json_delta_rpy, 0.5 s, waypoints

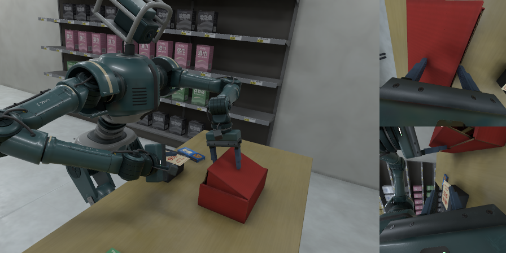R 328 -134 130, 6 95 -30, 31 -30 -90, 30. L 478 -16 112, 26 0 -96, -96 2 -26, 75. Base. Camera 710 -808 534, -41 84 -34, 88 47 9

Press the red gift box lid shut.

{"right": {"position": {"x": -19.5, "y": 27.2, "z": -9.5}, "rotation": {"roll": -6.3, "pitch": 16.1, "yaw": -4.7}}, "left": {"position": {"x": -8.0, "y": 3.2, "z": 2.8}, "rotation": {"roll": 0.5, "pitch": 15.7, "yaw": 0.8}, "grip": 0.87}, "base": {"forward": 0.0, "left": 0.1, "turn_left": 0.0}}
